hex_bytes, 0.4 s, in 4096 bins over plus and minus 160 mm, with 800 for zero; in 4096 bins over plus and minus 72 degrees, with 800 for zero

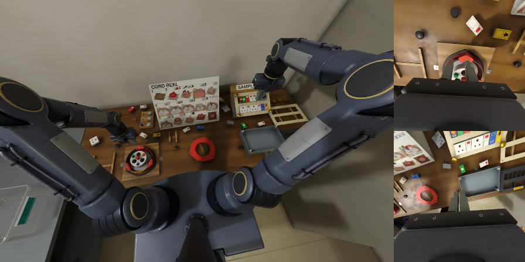R 300 470 456, 0 100 0, 100 0 -1, 3. L -369 674 314, 0 100 0, 99 0 16, 28. Base. Camera 1587, 0 87 50, 100 0 0

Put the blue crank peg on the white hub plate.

7FC8007FE800800800F06C5C87D87B800800800BF0800800800
